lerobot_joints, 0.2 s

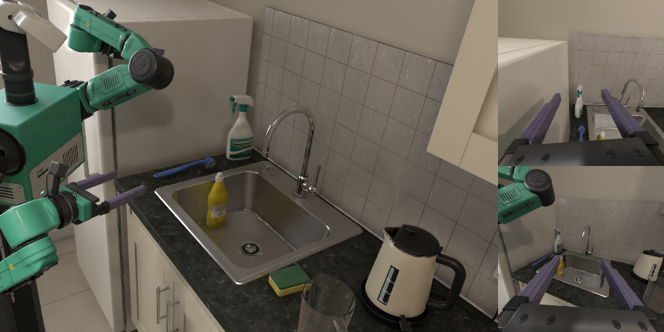R joints -11 16 28 137 -79 79 -47, 339 -98 505, 43 90 -7, 90 -43 0, 80. L joints 114 -5 34 141 -70 -112 105, 193 473 639, 70 68 -21, 71 -69 14, 80. Torso joints 855. Camera 692 -860 1019, -10 87 -48, 98 17 10
{"right_j1.pos": -11.2, "right_j2.pos": 16.3, "right_j3.pos": 27.7, "right_j4.pos": 137.3, "right_j5.pos": -78.7, "right_j6.pos": 79.5, "right_j7.pos": -46.6, "right_grip.pos": 100, "left_j1.pos": 113.7, "left_j2.pos": -4.8, "left_j3.pos": 33.7, "left_j4.pos": 141.2, "left_j5.pos": -69.6, "left_j6.pos": -112.3, "left_j7.pos": 104.5, "left_grip.pos": 100, "t1.pos": 855.1}

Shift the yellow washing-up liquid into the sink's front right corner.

{"right_j1.pos": -12.2, "right_j2.pos": 15.5, "right_j3.pos": 27.6, "right_j4.pos": 137.0, "right_j5.pos": -78.9, "right_j6.pos": 79.6, "right_j7.pos": -48.1, "right_grip.pos": 100, "left_j1.pos": 113.4, "left_j2.pos": -4.8, "left_j3.pos": 34.4, "left_j4.pos": 142.2, "left_j5.pos": -69.3, "left_j6.pos": -112.2, "left_j7.pos": 103.7, "left_grip.pos": 100, "t1.pos": 865.5}
